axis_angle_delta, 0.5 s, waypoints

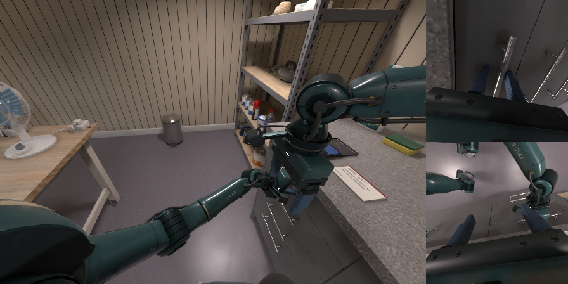R 377 -43 1008, 0 0 -100, 89 46 0, 90. L 583 -142 801, 41 -82 -41, -18 36 -91, 32. Base. Head 20 36. Camera 111 30 1300, 76 28 -59, 34 -94 0

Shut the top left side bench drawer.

right position: 0.0 0.0 0.0
left position: -0.5 1.2 0.5; rotation: -0.74 0.19 0.65 0.1; gripper: 4.0
